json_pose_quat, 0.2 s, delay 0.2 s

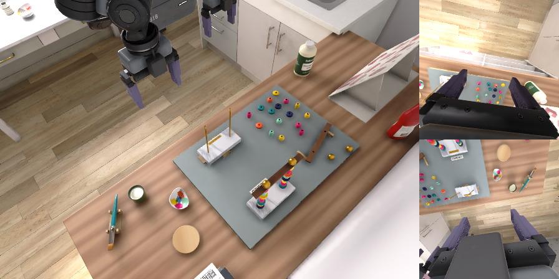R 530 -314 432, 0 0 -100, 0 -100 0, 94. L 316 55 309, 0 0 -100, 0 100 0, 94. Base. Camera 959 -480 894, -45 31 -84, 64 77 -6
{"right": {"position": [0.530, -0.314, 0.432], "rotation": [0.000, 1.000, 0.000, 0.000], "gripper": 0.094}, "left": {"position": [0.316, 0.055, 0.309], "rotation": [0.000, -0.001, 1.000, 0.000], "gripper": 0.094}, "base": [0.000, 0.000, 0.000]}

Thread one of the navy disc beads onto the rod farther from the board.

{"right": {"position": [0.530, -0.313, 0.432]}, "base": [0.007, -0.094, 0.001]}
